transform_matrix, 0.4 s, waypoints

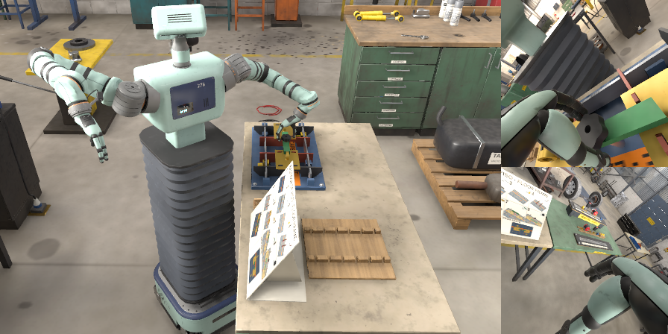R 256 -429 436, 0 0 -100, 100 0 0, 81, tips 13 -10 103, 18 89 104, 3 90 105. L 90 453 103, 1 -1 -100, 28 96 -1, 61, tips 13 -3 105, 18 -76 105, 3 -76 105. Base. Camera 1434 -708 1151, -67 48 -57, 58 82 0
right matrix: 0.000 1.000 0.000 0.256 1.000 0.000 0.001 -0.429 0.001 0.000 -1.000 0.436; gripper: 0.081; thumb: 0.013 -0.010 0.103; index: 0.018 0.089 0.104; middle: 0.003 0.090 0.105
left matrix: -0.960 0.280 0.012 0.090 0.280 0.960 -0.012 0.453 -0.015 -0.008 -1.000 0.103; gripper: 0.061; thumb: 0.013 -0.003 0.105; index: 0.018 -0.076 0.105; middle: 0.003 -0.076 0.105
base: 0.000 0.000 0.000

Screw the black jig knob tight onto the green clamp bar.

right matrix: 0.000 1.000 0.000 0.256 1.000 0.000 0.000 -0.429 0.000 0.000 -1.000 0.435
left matrix: -0.960 0.280 0.012 0.088 0.280 0.960 -0.012 0.441 -0.014 -0.008 -1.000 0.154; gripper: 0.060; thumb: 0.013 -0.002 0.104; index: 0.017 -0.076 0.105; middle: 0.004 -0.076 0.105
